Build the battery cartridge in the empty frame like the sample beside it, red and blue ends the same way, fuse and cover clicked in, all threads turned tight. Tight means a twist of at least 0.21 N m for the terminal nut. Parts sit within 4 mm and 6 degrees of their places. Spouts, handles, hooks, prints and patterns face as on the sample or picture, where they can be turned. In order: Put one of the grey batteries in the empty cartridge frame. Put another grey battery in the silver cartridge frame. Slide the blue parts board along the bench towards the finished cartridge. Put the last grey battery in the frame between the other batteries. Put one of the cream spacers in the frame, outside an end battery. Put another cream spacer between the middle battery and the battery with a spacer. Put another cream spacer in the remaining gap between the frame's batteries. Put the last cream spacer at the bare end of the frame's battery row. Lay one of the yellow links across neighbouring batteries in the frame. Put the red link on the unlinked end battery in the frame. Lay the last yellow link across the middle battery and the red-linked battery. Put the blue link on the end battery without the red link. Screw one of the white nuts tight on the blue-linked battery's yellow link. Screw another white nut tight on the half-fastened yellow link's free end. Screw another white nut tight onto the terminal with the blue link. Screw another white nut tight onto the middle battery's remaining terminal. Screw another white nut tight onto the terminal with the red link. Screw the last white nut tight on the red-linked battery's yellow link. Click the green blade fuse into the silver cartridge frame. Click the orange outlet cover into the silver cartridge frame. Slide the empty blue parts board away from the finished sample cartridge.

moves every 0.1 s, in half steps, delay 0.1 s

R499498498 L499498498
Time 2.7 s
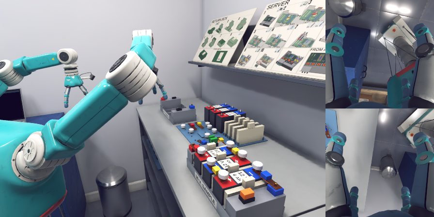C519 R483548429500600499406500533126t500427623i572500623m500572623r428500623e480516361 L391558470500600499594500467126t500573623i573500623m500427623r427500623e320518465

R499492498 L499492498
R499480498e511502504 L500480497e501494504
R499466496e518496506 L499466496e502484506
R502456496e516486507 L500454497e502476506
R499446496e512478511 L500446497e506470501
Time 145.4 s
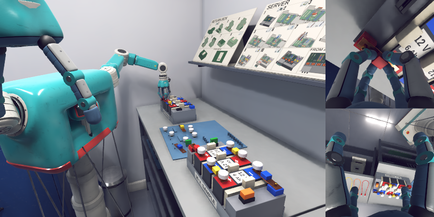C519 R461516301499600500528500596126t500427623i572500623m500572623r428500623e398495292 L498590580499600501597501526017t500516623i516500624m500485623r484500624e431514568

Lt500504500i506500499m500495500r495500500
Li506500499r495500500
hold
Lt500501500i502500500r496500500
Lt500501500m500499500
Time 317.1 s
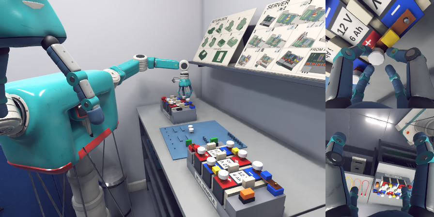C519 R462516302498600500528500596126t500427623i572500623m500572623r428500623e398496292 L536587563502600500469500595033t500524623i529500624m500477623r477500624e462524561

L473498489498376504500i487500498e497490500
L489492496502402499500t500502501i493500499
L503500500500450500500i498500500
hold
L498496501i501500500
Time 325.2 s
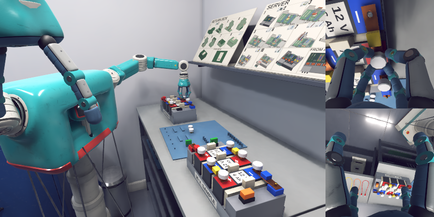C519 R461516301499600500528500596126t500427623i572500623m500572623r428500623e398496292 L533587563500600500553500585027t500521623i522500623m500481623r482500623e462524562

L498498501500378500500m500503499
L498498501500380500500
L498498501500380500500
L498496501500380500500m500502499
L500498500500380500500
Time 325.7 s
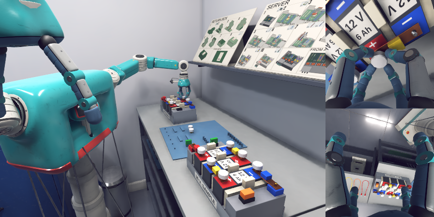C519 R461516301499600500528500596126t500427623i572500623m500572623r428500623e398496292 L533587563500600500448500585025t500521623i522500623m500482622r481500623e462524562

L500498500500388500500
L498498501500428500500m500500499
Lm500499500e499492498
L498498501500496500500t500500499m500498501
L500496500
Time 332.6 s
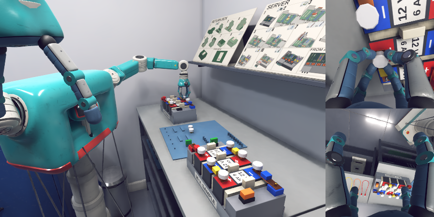C519 R461516301499600500528500596126t500427623i572500623m500572623r428500623e398496292 L533587563499600500434499425023t500519623i518500623m500483623r482500623e462526562

L498498501500442500500t500504500i503500500m500497500r497500500
L498498501502404499500r498500499
L498498501502386499500t500501500i503500500m500496500r498500500
L497496500500382500500r498500500
L500496500500382500500i502500500
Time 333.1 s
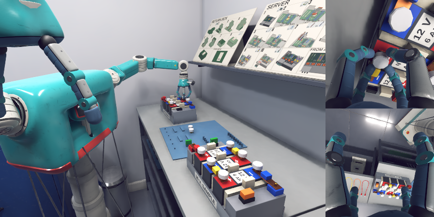C519 R461516301499600500528500596126t500427623i572500623m500572623r428500623e398496292 L533587563500600500498500400030t500523623i521500623m500479623r479500623e461525562

L500498500500396500500
L498498501500440500500
L497498500500480500500t500501500
hold
Lm500499500
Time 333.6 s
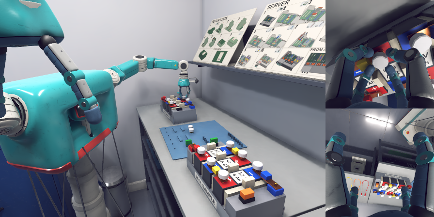C519 R461516301499600500528500596126t500427623i572500623m500572623r428500623e398496292 L533587563499600500555500416031t500523623i523500623m500478623r477500623e462525562

Lt500494500i495500500m500504500r505500500
Lt500494500
Lt500494500i495500500
Lt500494500i495500500m500504500r505500500
Lt500499499i495500500m500500501r501500500
Lt500497498i496500498m500503498r504500498
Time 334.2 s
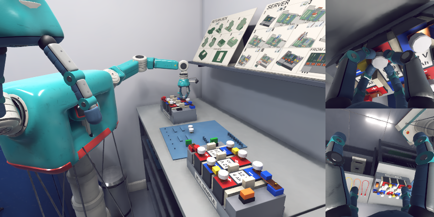C519 R461516301499600500528500596126t500427623i572500623m500572623r428500623e398496292 L533587563499600500554500416023t500517624i518500624m500481624r481500624e462525562

Lt500486492i482500489m500519490r519500489
L498498501t500479488i472500482m500528482r529500482
L498498501500504500500i474500483
L498496501500516500500m500526484r527500483
L498496501500526500500t500479487i472500481m500528482r529500481
L498496501500532500500t500477485i469500478m500531478r532500477
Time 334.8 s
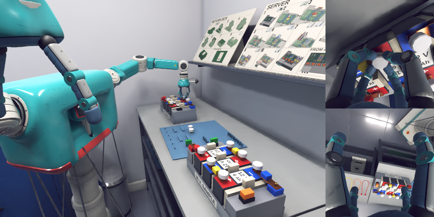C519 R461516301499600500528500596126t500427623i572500623m500572623r428500623e398496292 L533587563499600500550500414020t500516623i516500622m500483622r483500622e462526562

L498496501502534499500t500475483i467500475m500534475r535500474
L498496501502534499500i467500474m500534474r535500473
L498498501500494500500
hold
hold
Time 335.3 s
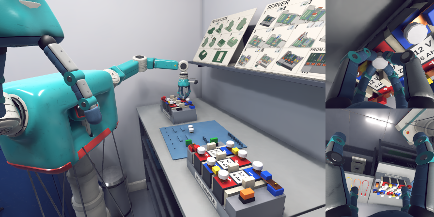C519 R461516301499600500528500596126t500427623i572500623m500572623r428500623e398496292 L533587563499600500534500406019t500516622i515500622m500483622r483500622e462526562

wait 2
Lt500480488i474500482m500527482r529500481
Lt500493497i490500496m500510496r511500496
L498496501t500501500i501500500m500499500r499500500
Lt500502500i502500500m500498500r498500500
Lt500503499i503500499m500497499r497500499
Lt500503499i503500499m500497499r497500499
Lt500505500i505500500m500495500r495500500
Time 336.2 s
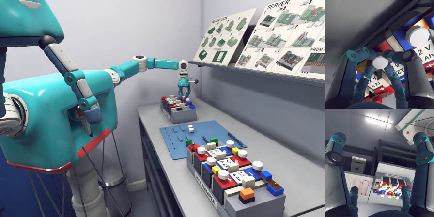C519 R461516301499600500528500596126t500427623i572500623m500572623r428500623e398496292 L533587563499600500538500407025t500518623i518500622m500480622r480500623e462526562

Li505500501m500497501r497500501
Lm500498501
Lm500499501
L499494498
L499482498t500501500i501500500m500499501
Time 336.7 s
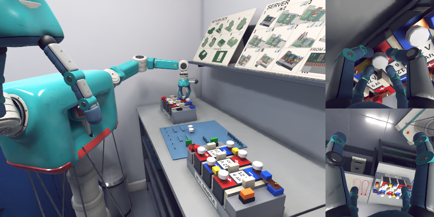C519 R461516301499600500528500596126t500427623i572500623m500572623r428500623e398496292 L533587563499600500537500407033t500523623i523500623m500477622r476500623e462526562

L498468494500496500500
L500466474500480500500
L501474450500464500500
L500486428500448500500
L499494410500436500500
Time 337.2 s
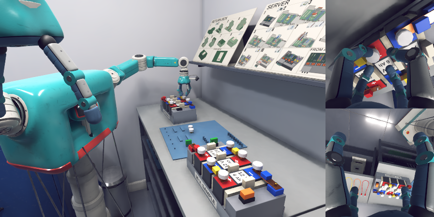C519 R461516301499600500528500596126t500427623i572500623m500572623r428500623e398496292 L533581558499600500550500413035t500524623i524500623m500476623r476500623e462524562

L498498399500426500500
L499504395500422500500
L501516393499420498500
L499530395499420498500
L498540396500422500500
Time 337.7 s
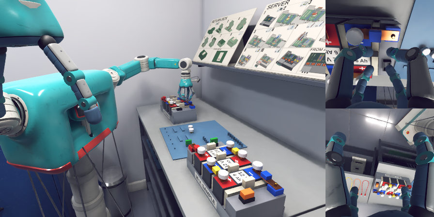C519 R461516301499600500528500596126t500427623i572500623m500572623r428500623e398496292 L533582531499600500592501462035t500524623i524500623m500476623r476500623e467527559

L498544399500424500500
L498546399500424500500
L499546400500424500500
L499544403500426500500
L498542409500430500500e546534455
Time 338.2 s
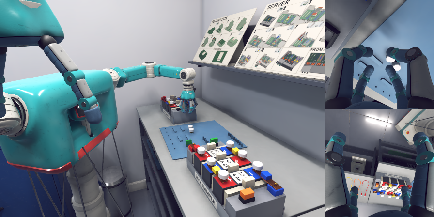C519 R461516301499600500528500596126t500427623i572500623m500572623r428500623e398496292 L532595504499600500595501530035t500524623i524500623m500476623r476500623e479537551

L497534420499440498500
L498528437499452498500
L499526457500466500500
L500522474500480500500
L498512488500490500500
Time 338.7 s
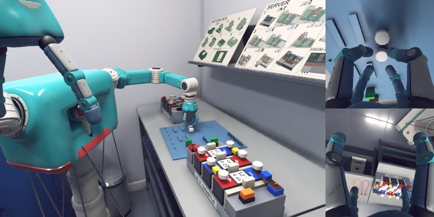C519 R461516301499600500528500596126t500427623i572500623m500572623r428500623e398496292 L532604485500600500569500572035t500524623i524500623m500476623r476500623e488545541

hold
hold
L498498501
L500500500
L502508499
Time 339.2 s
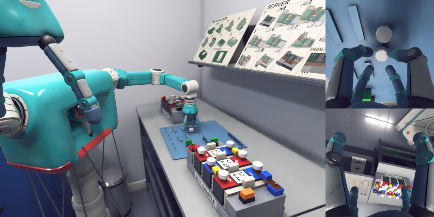C519 R461516301499600500528500596126t500427623i572500623m500572623r428500623e398496292 L532606483499600500566500575035t500524623i524500623m500476623r476500623e488546540

L503518497
L502522499
L500520500
L498510501
hold
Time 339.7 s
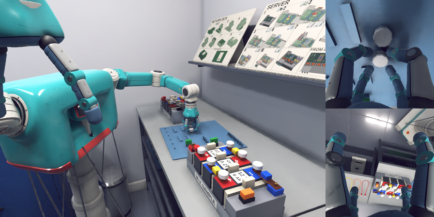C519 R461516301499600500528500596126t500427623i572500623m500572623r428500623e398496292 L532612483499600500566500575035t500524623i524500623m500476623r476500623e489548539

hold
Lt500497501i497500501m500505500r505500500
Lt500496501i496500501m500506500
Lt500496500i495500500r506500500
Lt500494500i494500500m500506500r506500500
Lt500494500i494500500m500506500r506500500
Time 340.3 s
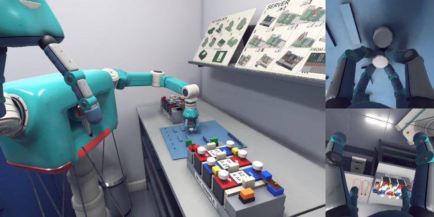C519 R461516301499600500528500596126t500427623i572500623m500572623r428500623e398496292 L532612483499600500566500575026t500521623i520500624m500481624r481500624e489549539

Lt500496500i494500500m500506500r501500500
Lt500496498i494500497m500506497r506500497
Lt500490494i486500492m500515492r515500492
Lt500485491i480500487m500521487r522500487
L500498500t500488494i484500491m500517491r518500491
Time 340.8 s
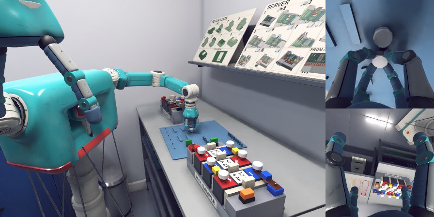C519 R461516301499600500528500596126t500427623i572500623m500572623r428500623e398496292 L532612483499600500566500575021t500518623i517500623m500484623r483500623e489549539

L500494500m500516491
L500480500
L498462504
L491444520
L483434542500498500500
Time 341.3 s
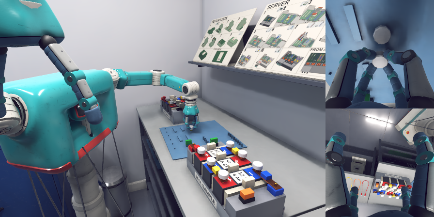C519 R461516301499600500528500596126t500427623i572500623m500572623r428500623e398496292 L532607484500600500566500575020t500518623i517500623m500484623r483500623e489547540

L473438568
L465448587500498500500
L463450594500498500500
L463450594500498500500
L465446593500498500500
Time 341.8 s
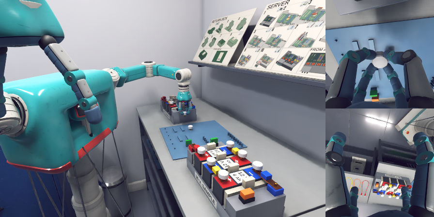C519 R461516302499600500528500596126t500427623i572500623m500572623r428500623e398496292 L525592504500600500565500576020t500518623i517500623m500484623r483500623e476535553

L466444592500498500500
L465446593
L463450594500498500500
L463462597501496502500
L461476601
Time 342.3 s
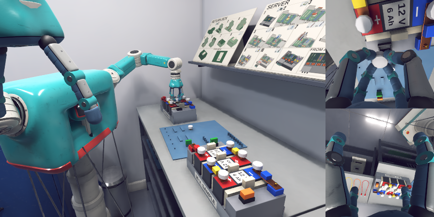C519 R461516301499600500528500596126t500427623i572500623m500572623r428500623e398496292 L516579529500600500563500577020t500518623i517500623m500484623r483500623e455517563

L460488603500498500500
L461494604500496500500e439458495
L459498605
L461502604
L463508597501498502500
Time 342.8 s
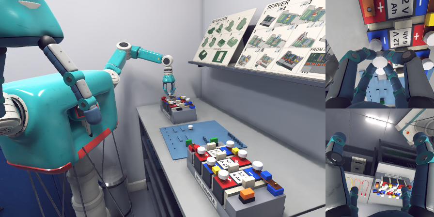C519 R461516301499600500528500596126t500427623i572500623m500572623r428500623e398496292 L506577557500600500561500579020t500518623i517500623m500484623r483500623e438504563

L467516583
L477526555
L489532524
L498522507
hold
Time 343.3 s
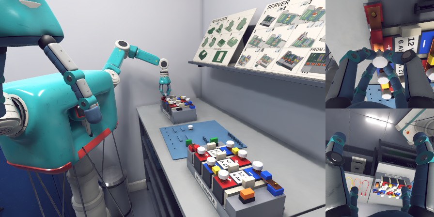C519 R461516302499600500528500596126t500427623i572500623m500572623r428500623e398496292 L500583572499600500560500580020t500518623i517500623m500484623r483500623e435502562

hold
hold
L499498498
L497500497
L497502497t500488494i485501493m499516492r517501492
L497502500
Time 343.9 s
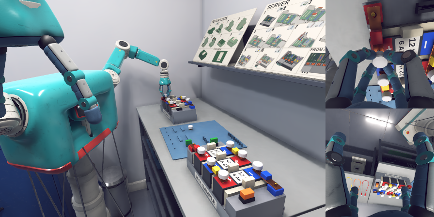C519 R461516301499600500528500596126t500427623i572500623m500572623r428500623e398496292 L500584571499600500560500580020t500518623i517500623m500484623r483500623e435502562

L500504500
L500506500
L500508500i484501492m499517491r517501491
L498510501i484501492m499517491r518501491
L498508501t500487493i483501491m499518490r518501490
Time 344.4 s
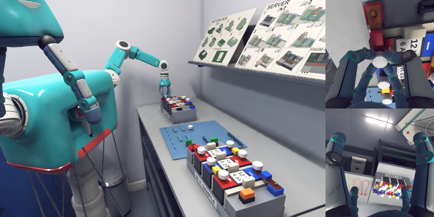C519 R461516301499600500528500596126t500427623i572500623m500572623r428500623e398496292 L500586571499600500560500580020t500518623i517500623m500484623r483500623e436503562

L500498500t500487493i482501490m499519489r519501489
Lt500486493i481501490m499520489r520501489
Li481501490m499520489r520501489
Li481501490m499520489r520501489
Li481501490m499520489r520501489
hold
L498498501500506500500t500484492i479501488m499522487r522501488
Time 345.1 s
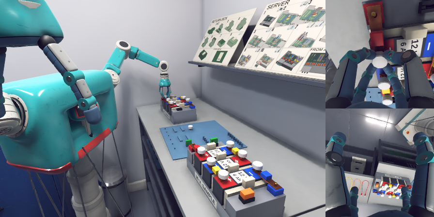C519 R461516301499600500528500596126t500427623i572500623m500572623r428500623e398496292 L500586571499600500560500580020t500517623i517500623m500484623r484500623e436503562

L501498502499540498500i478501488m499523486r522501487
L501498502500578500500i478501488m499523486r522501487
L501498502500598500500i478501488m499523486r522501487
L501498502500604500500
L501498502500604500500
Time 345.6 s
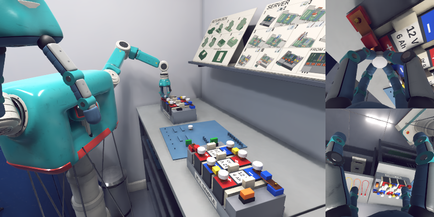C519 R461516301499600500528500596126t500427623i572500623m500572623r428500623e398496292 L500586571500600500590500544020t500517623i517500623m500484623r484500623e435503563

L501498502500604500500
L503498500500604500500
L503498500500604500500
L503498500500602500500e497510505
L503498500500602500500
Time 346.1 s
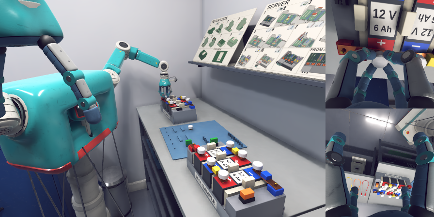C519 R461516301499600500528500596126t500427623i572500623m500572623r428500623e398496292 L500586571499600500588501453020t500517623i517500623m500484623r484500623e435504563

L503498500499604498500
L502498499500604500500
L503498497500604500500
L503498497500604500500
L503498497500604500500
